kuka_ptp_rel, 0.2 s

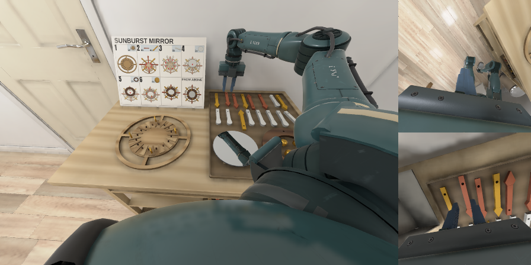R joints 114 61 -123 60 -74 85 35, 501 -539 865, 1 1 -100, -65 -76 -1, 28. L joints 134 63 -109 125 -61 96 -122, 329 247 975, -2 -1 -100, -3 -100 1, 0. Torso joints 259. Base. Head -37 46. Camera 94 -49 1188, 56 -42 -72, -61 -80 0

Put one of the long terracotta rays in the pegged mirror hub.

R: PTP_REL {A1 -0.32, A2 0.21, A3 -0.02, A4 0.30, A5 -0.06, A6 -0.42, A7 -0.16}
L: GRIP(0.4)
